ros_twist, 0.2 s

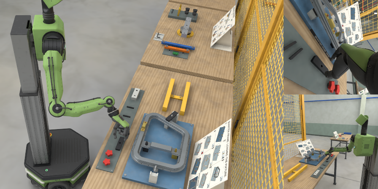R 424 -505 41, -20 -48 -86, 91 -42 2, 26, tips 15 18 124, 15 75 125, 7 44 74, -10 40 66. Base. Camera 214 -1735 1403, 19 75 -63, 98 -18 8

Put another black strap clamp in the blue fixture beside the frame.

twist: {linear: {x: -0.002, y: 0.003, z: -0.010}, angular: {x: 0.03, y: 0.01, z: 0.04}}
gripper: {position: 0.026}
thumb: {thumb_x: 0.000, thumb_y: 0.000, thumb_z: 0.000}
index: {index_x: 0.000, index_y: 0.000, index_z: 0.000}
middle: {middle_x: 0.000, middle_y: 0.000, middle_z: 0.000}
ring: {ring_x: 0.000, ring_y: 0.000, ring_z: 0.000}
cmd_vel: {linear: {x: 0.000, y: 0.000}, angular: {z: 0.00}}
